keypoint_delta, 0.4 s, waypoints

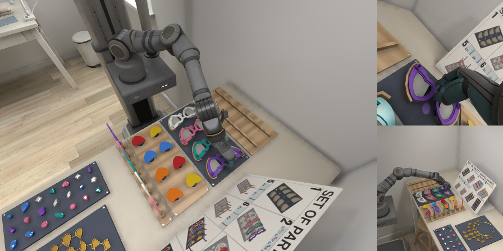R 121 591 258, 1 100 -1, 56 -2 -83, 7, tips 13 32 104, 20 50 105, 6 53 105. Base. Camera 1434, -1 82 57, 100 2 0

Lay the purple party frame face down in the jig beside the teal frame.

R497503502499500504505500497t500497500i500503500m500503500 B500500500
